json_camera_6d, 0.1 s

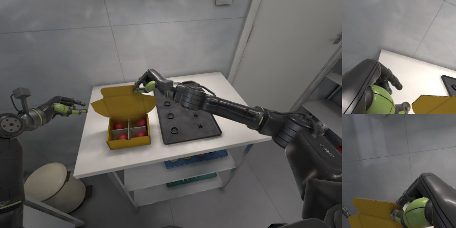R -127 -96 557, -86 27 44, -17 -95 26, 0, tips 16 38 125, 17 50 125, 6 45 63, -10 42 56, -22 42 51. L -341 -25 593, 72 8 69, 50 62 -61, 14, tips 15 -26 125, 15 -67 125, 6 -44 75, -10 -40 66, -21 -39 60. Base. Head -13 46. Camera 1371, 0 -69 -72
{"right": {"position": [-0.127, -0.096, 0.557], "rotation": [-0.490, -0.148, -0.859, -0.168, -0.951, 0.259], "gripper": 0.000, "thumb": [0.016, 0.038, 0.125], "index": [0.017, 0.050, 0.125], "middle": [0.006, 0.045, 0.063], "ring": [-0.010, 0.042, 0.056], "little": [-0.022, 0.042, 0.051]}, "left": {"position": [-0.341, -0.025, 0.593], "rotation": [0.474, -0.782, -0.404, 0.502, 0.618, -0.606], "gripper": 0.014, "thumb": [0.015, -0.026, 0.125], "index": [0.015, -0.067, 0.125], "middle": [0.006, -0.044, 0.075], "ring": [-0.010, -0.040, 0.066], "little": [-0.021, -0.039, 0.060]}, "base": [0.000, 0.000, 0.000], "head": [-0.231, 0.803]}

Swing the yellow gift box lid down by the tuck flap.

{"right": {"position": [-0.127, -0.090, 0.555], "rotation": [-0.463, -0.016, -0.886, -0.148, -0.984, 0.095], "gripper": 0.000, "thumb": [0.016, 0.052, 0.120], "index": [0.018, 0.043, 0.122], "middle": [0.006, 0.045, 0.063], "ring": [-0.011, 0.042, 0.057], "little": [-0.021, 0.041, 0.051]}, "left": {"position": [-0.341, -0.025, 0.593], "rotation": [0.474, -0.782, -0.404, 0.502, 0.617, -0.606], "gripper": 0.014, "thumb": [0.015, -0.026, 0.125], "index": [0.015, -0.067, 0.126], "middle": [0.006, -0.043, 0.075], "ring": [-0.010, -0.040, 0.066], "little": [-0.021, -0.039, 0.060]}, "base": [0.000, 0.000, 0.000], "head": [-0.230, 0.803]}
